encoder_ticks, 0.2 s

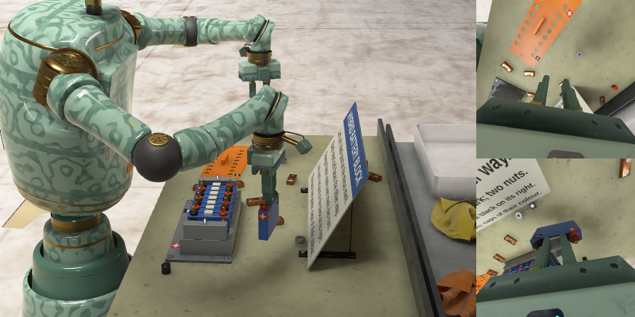R joints 79 41 -69 99 116 -121 -74, 522 -215 174, 0 0 -100, -19 -98 0, 20. L joints 74 64 -60 112 125 -123 18, 460 332 212, -1 -1 -100, 93 37 -1, 26. Torso joints 259. Base. Camera 616 -1701 875, -10 92 -38, 99 10 -2
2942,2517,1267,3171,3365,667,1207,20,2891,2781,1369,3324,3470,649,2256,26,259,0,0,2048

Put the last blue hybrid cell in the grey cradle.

2995,2544,1215,3260,3412,677,1458,0,2890,2781,1369,3325,3470,649,2256,26,259,0,0,2048
